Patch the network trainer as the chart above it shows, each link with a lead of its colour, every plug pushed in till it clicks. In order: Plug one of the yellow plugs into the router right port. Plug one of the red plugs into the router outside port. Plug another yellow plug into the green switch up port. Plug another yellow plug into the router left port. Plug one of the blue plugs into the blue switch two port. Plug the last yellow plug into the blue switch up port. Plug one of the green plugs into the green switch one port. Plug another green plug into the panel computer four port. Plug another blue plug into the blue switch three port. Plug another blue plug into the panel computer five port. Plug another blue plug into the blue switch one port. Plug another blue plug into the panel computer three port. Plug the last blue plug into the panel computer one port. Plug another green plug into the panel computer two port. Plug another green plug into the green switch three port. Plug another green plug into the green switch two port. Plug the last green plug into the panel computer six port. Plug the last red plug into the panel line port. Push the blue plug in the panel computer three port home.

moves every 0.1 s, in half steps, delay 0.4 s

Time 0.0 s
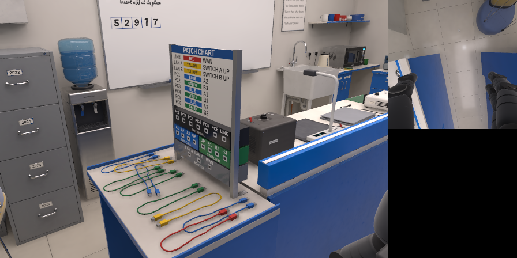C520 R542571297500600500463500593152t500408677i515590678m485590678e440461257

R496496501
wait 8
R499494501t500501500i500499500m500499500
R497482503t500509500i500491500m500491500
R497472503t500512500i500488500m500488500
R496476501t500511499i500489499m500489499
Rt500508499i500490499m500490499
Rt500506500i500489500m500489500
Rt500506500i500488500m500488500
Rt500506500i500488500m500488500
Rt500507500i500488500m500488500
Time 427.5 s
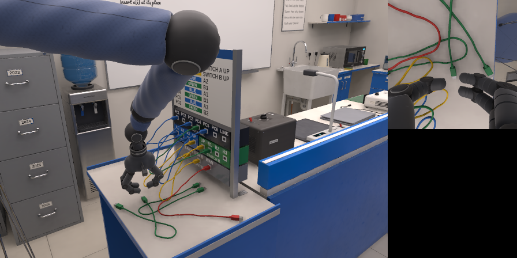C520 R442650500498597523405505468024t500476659i515523660m485523660e491507400

R496532498500488500500e497514510
R498526499e497512510
R497518501e497514501
R497512501
R498506499
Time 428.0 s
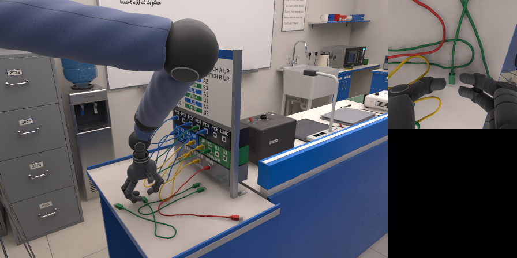C520 R442658500494597522413506450024t500476659i515523660m485523660e490511402

R498504499
hold
Ri500500501
hold
hold
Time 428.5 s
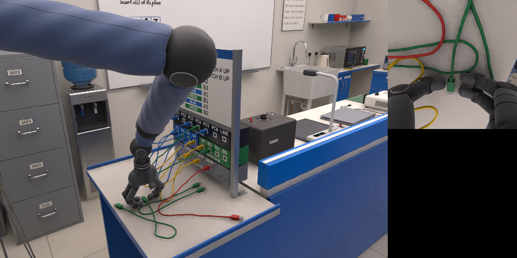C520 R443664499493597522414505449024t500476659i515523660m485523660e490514403

hold
R497502501i500501502
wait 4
Rt500505500i500496502m500494500
R498500499i500496501
Ri500501501m500494500
R500502500t500503500m500494500
Rt500503500m500494500
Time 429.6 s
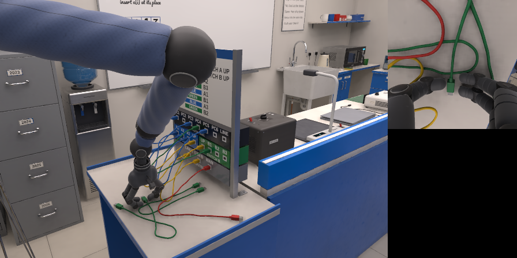C520 R442664499493597521414505449024t500476659i515522659m485523660e490514404

Rt500500499m500499499
Rt500503498i500496500m500496498
Rt500508495i500492498m500492496
Rt500511494i500490497m500489495
R497502501t500510494i500492497
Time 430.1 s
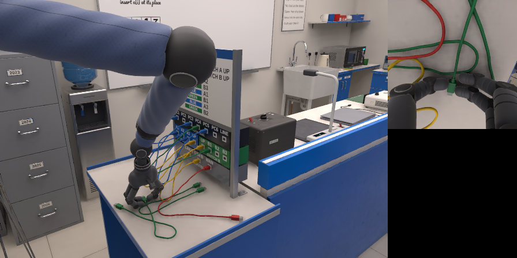C520 R443664499493597522414505449014t500482659i515521659m485515661e490514404

Rt500511494
Ri500495498m500488494
hold
Rt500511494i500495498
R498502499
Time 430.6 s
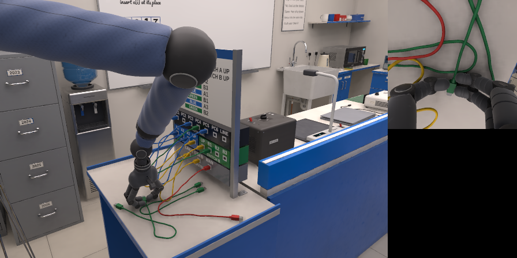C520 R443664499493597522414505449009t500483658i515514658m485515660e490514403

hold
hold
hold
hold
R496502500
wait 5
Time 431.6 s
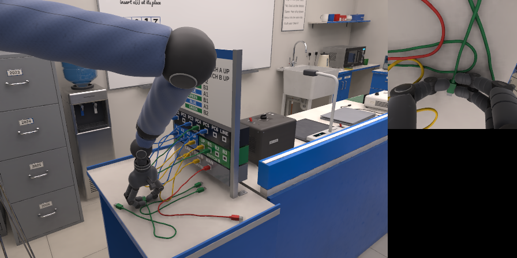C520 R443664499493597522414505449008t500483658i515513657m485515660e490514403

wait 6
R497498501
hold
hold
hold
R497498501
hold
hold
hold
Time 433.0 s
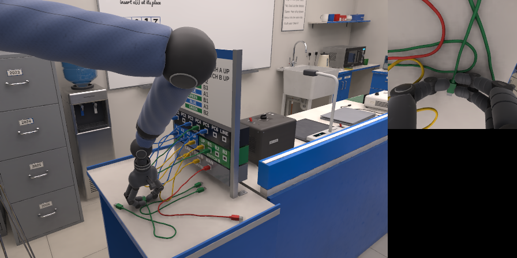C520 R443664500493597522414505449008t500484658i515513658m485515660e490514403

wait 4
R497498501t500512494i500495498m500487494
Rt500510495i500497499m500490495
Rt500502498i500502501m500497498
Rt500494500i500507502m500505499
Rt500492501i500509502m500508499
Rt500492501i500509502m500508500
Rt500496500i500507502m500504500
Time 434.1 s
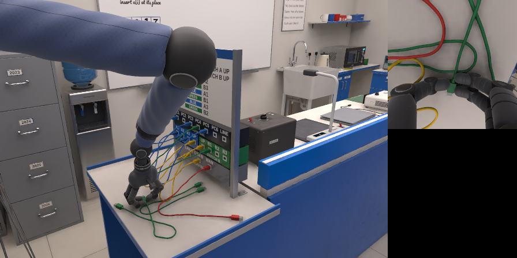C520 R443664500493597522414505449008t500484658i515514658m485515661e490514403

Rt500499500i500506502
Ri500505502
hold
Ri500504502
Ri500504503
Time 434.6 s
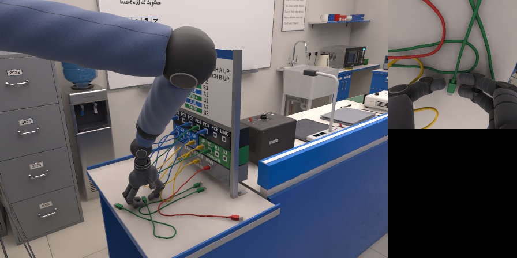C520 R443664500493597522414505449024t500475659i515521659m485523660e490514403

hold
hold
Ri500503503
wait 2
R495502497500510500500
R493504496501518498500
R493504496503518499500i500504503
R494502499502514501500
R496502500502512501500i500506504
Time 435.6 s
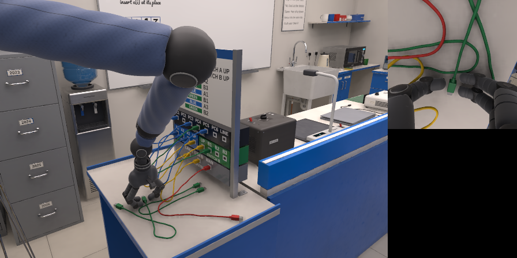C520 R443664500493597522414505450024t500475659i515523660m485523660e490514404

R495504502501510498500
Ri500507505
hold
Ri500508505
hold
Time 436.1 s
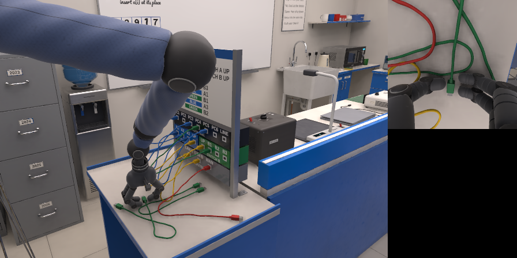C520 R442664499496597523408505462023t500475659i515521659m485523660e489516402

Ri500509505
R496504500
Rt500505500i500501504m500496501
R495502502i500497502m500495500
R496502505t500505500i500497501m500495500
Rt500504500i500496501m500495500
R498502504t500503500i500496501m500495500
Rt500498500m500500499
Ri500496501m500501499
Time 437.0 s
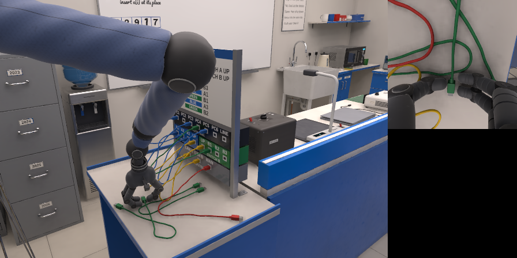C520 R442664499497597522407505463017t500479659i515519659m485520660e489516402

Ri500496501
hold
Ri500497501
Ri500497501
Ri500497501
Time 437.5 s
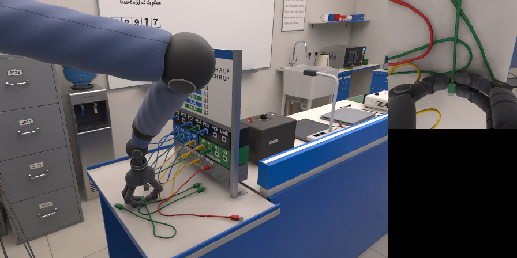C520 R441664500497597523407506463012t500480659i515513659m485517660e489517403

Rt500505498i500500501m500498499
Rt500509496i500497498m500495498
Rt500513493i500494496m500491496
Rt500512494i500492496m500490496
hold
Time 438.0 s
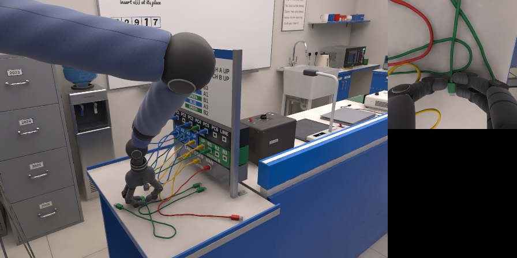C520 R441664500497597523407506463011t500479659i515509659m485517660e489517403

hold
R496492500t500517491i500488494m500487494
R494482499t500518490i500486493m500486493
R490468497t500517490i500486493
R486454497t500514492i500488494m500488494
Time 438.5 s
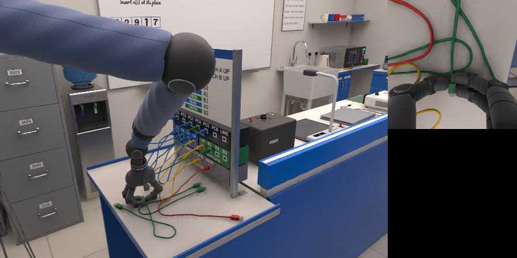C520 R442664500497597523407506463007t500482658i515509658m485516659e489517402

R481438498500502500500m500489495
R477424498499506502500i500489494e509454491
R474412498499514502500t500515491i500487493m500488494e507452495
R474404503499524502500t500517490i500486493m500487494e508448497
R472402507500530504500t500519488i500484491m500485492e506448501
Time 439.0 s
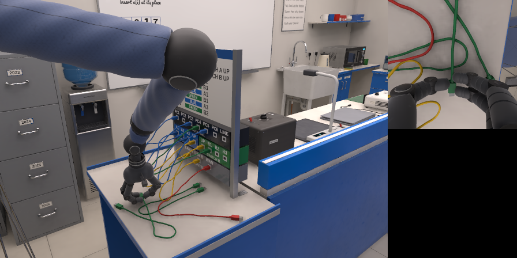C520 R440658499497597523407506463006t500483659i515509660m485516660e490514401

R475404510500534504500t500520487i500483490
R478406518498536504500m500484492
R482406527498538504500
R489412537500542504500e503444539
R493418546500542504500e500444549
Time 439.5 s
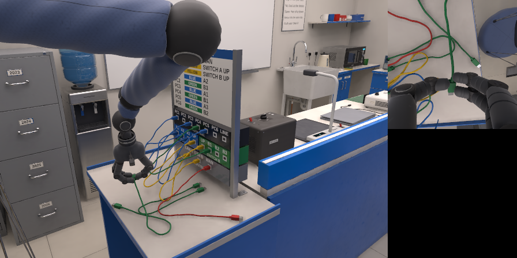C520 R434635499499597524402504479006t500483659i515509660m485515660e491501400

R503426557500542504500e497452552
R510436565502544505500e496460549
R521446575502544505500e494464548
R530458579503544504500e493472550
R535474579505542504500e492490547
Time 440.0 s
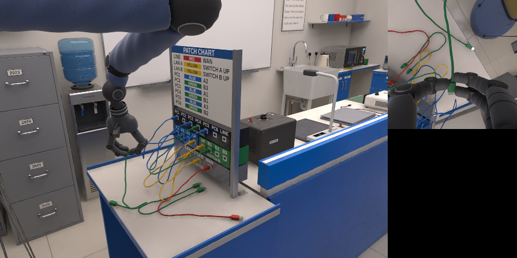C520 R431612507504597524401500515006t500483659i515509661m485514660e492487410

R540476582505542503500
R541490580505540504500
R546496580505538503500
R550502580505534503500e492512539
R554506577505530503500e491514540
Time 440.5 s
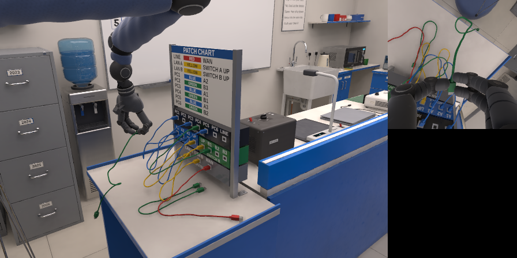C520 R438599526509597524415495553006t500483659i515509661m485514660e490478425

R556510576504524500500e491522542
R558514573504518500500e491522536
R553518564e492524530
R548514552e493518528
R538512536
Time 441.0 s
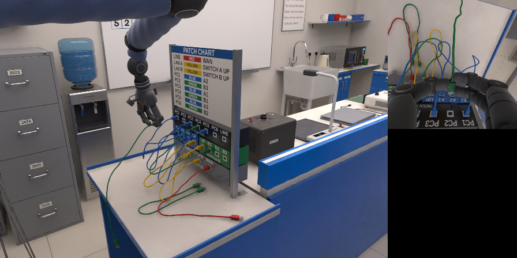C520 R452599548513596523438489578006t500483659i515509661m485515660e488480438

R528508525
R514508513
R507502508
hold
hold
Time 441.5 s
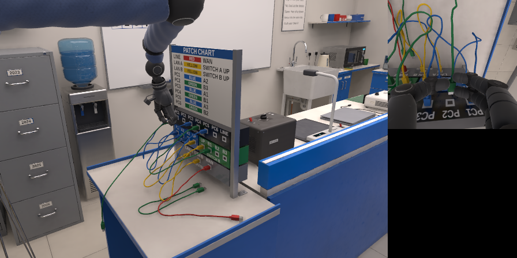C520 R466604564514596523445488582006t500483659i515509661m485515660e485484446

hold
R497498501
hold
hold
hold
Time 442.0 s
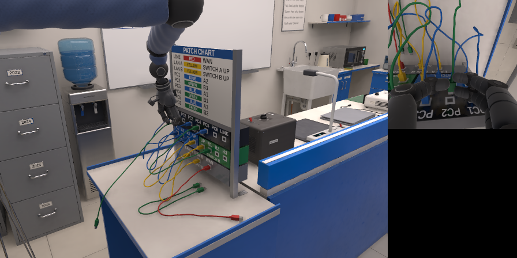C520 R469605566514596524444488582006t500483659i515509661m485515660e485485447

hold
hold
hold
hold
hold
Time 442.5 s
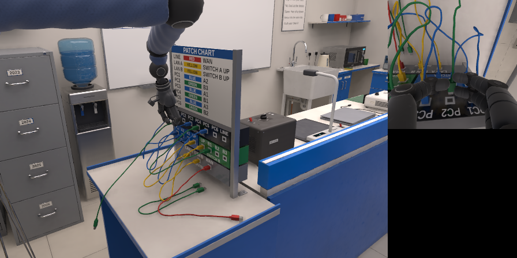C520 R469605566514596524444488582006t500483659i515509661m485515660e485485447

hold
hold
hold
hold
hold
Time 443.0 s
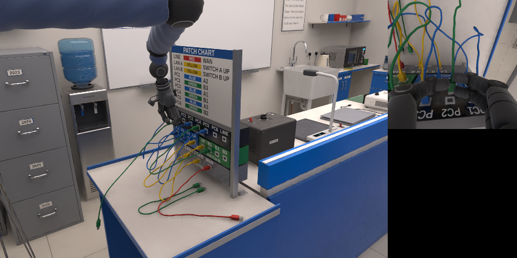C520 R469605566514596524444488582006t500483659i515509661m485515660e485485447

hold
hold
hold
R501494503
R505492504
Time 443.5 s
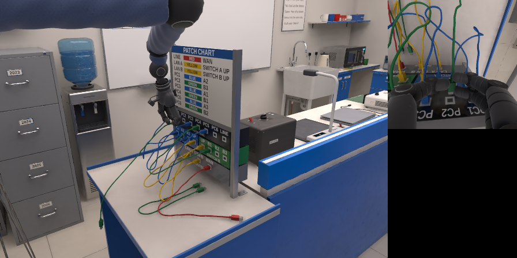C520 R469605566514596524444488582006t500483659i515509661m485515660e485485447

R508490506503500499500
R510492507504500500500
R510494507
R508496506
R504498506
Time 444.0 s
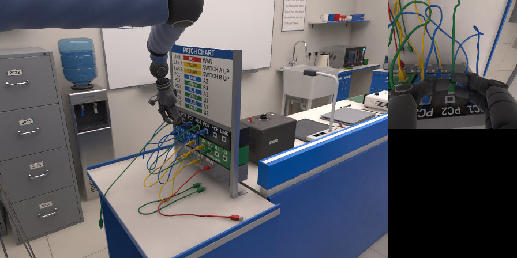C520 R470605566514596524444488582006t500483659i515509661m485515660e485485447

R501500507
R501502507
R504502506
R505498504
R503494504
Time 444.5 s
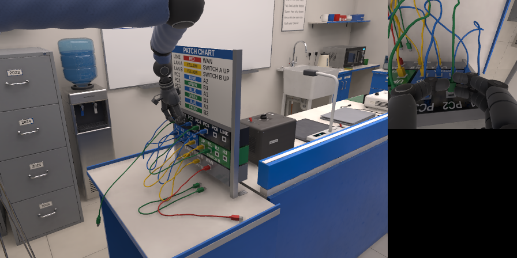C520 R473604568514596526444486582006t500483659i515509661m485515660e485485446

hold
R499496502
hold
hold
hold
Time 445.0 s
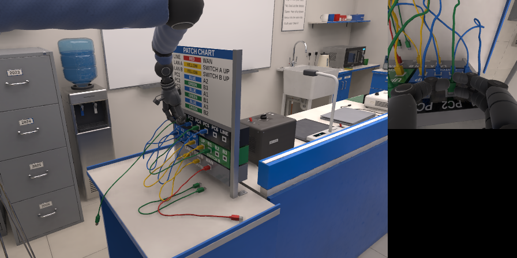C520 R474605569514596526444486582006t500483659i515509661m485515660e485486447

hold
hold
hold
hold
hold
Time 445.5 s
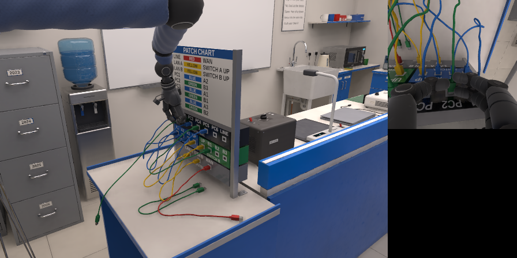C520 R474604569514596526444486582006t500483659i515509661m485514660e485486447

hold
hold
hold
R503498504
R506496505
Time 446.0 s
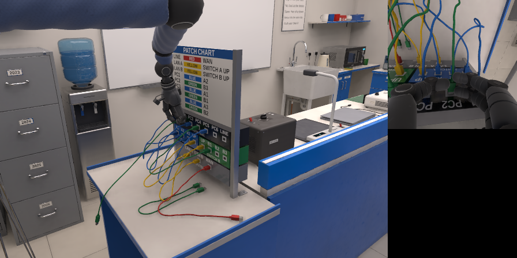C520 R474604569514596526444486582006t500483659i515509661m485514660e485486447

R508496506
R508496506e499500506
R511496510e498500508
R514498511e498500508
R516498512
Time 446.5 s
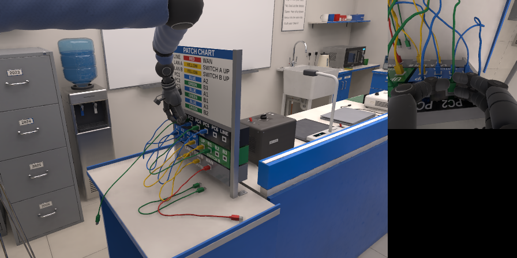C520 R475604570514596526444486582006t500484659i515509661m485515660e485486447

R515498510
R514498509
hold
hold
hold
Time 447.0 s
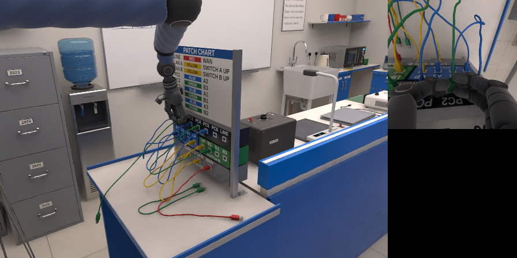C520 R476604570514596526444486582006t500483659i515509661m485514660e484485449

hold
R514498511
R518498513
hold
R516496512
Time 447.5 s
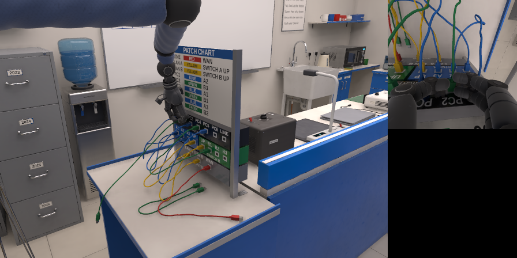C520 R476604570514596526444486582006t500483659i515509661m485514660e484486449

R508496506
R499496502
R493496496
R489496495
R493496496
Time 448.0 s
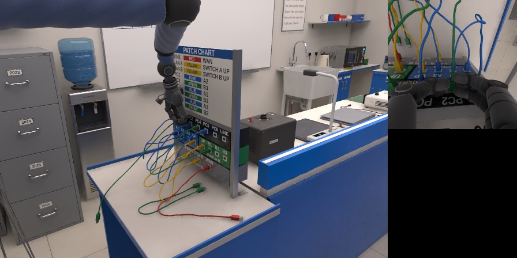C520 R477605571514596525444487582006t500483659i515510661m485514660e484486450

R497496501
hold
hold
hold
hold
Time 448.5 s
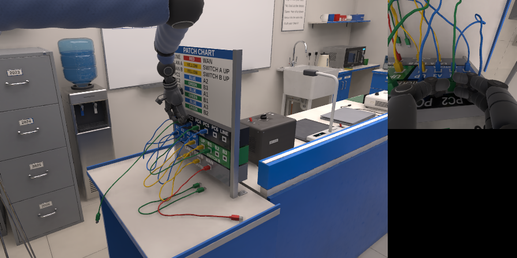C520 R476604571514596526444486582006t500483659i515510661m485514661e485485448

hold
R497498501t500520487i500482489m500484491
Rt500514490i500489492m500489493
Rt500502497i500502496m500500497
Rt500493500i500512498m500507499
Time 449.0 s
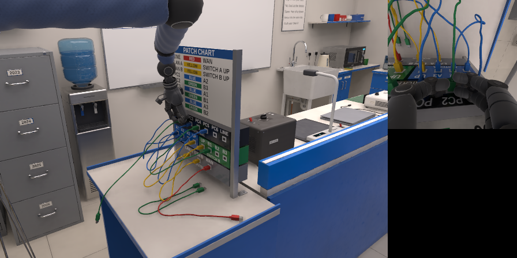C520 R476604571514596526444486582006t500483659i515510661m485514661e485486448

Rt500492501i500513500m500509500
Rt500491501
Rt500492501i500504501m500503501
Rm500501500
Rt500493501
